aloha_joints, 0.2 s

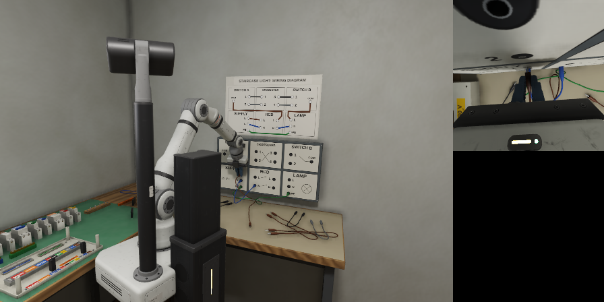R joints 85 26 95 8 34 -17, 134 -633 176, 11 -40 -91, -96 -28 0, 10. Torso joints 480. Base. Camera -730 605 556, 61 -78 -16, -79 -62 2
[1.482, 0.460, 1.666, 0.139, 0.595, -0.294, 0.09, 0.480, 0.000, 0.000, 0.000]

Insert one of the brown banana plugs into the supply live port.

[1.479, 0.492, 1.618, 0.135, 0.607, -0.285, 0.00, 0.480, 0.000, 0.000, 0.000]
